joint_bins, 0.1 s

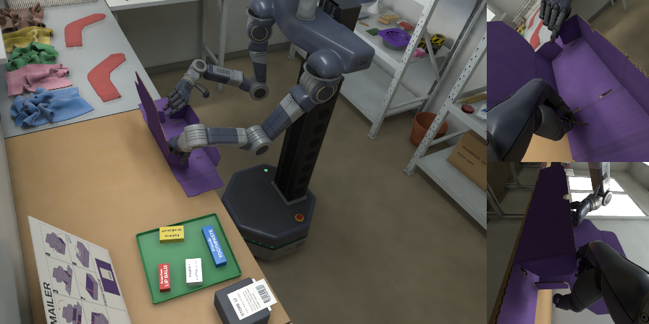R joints 31 -1 -16 109 66 -61 -116, 508 -139 70, 86 10 -50, 10 93 36, 38, tips 15 10 124, 15 83 125, 7 44 74, -10 40 66, -21 39 60. L joints -6 45 15 72 29 -111 -78, 540 114 47, 4 0 -100, -9 100 0, 0, tips 7 -35 123, 19 -40 121, 6 -45 63, -10 -43 56, -22 -42 51. Torso joints 533. Base. Camera 884 1058 1087, -38 -59 -72, -89 45 10

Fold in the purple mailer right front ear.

128 127 128 126 129 130 126 102 128 128 128 128 128 128 128 128 128 128 128 128 128 128 128 128 128 128 128 128 128 128 0 128 128 128 128 128 128 128 128 128 128 128 128 128 128 128 128 128 128 128
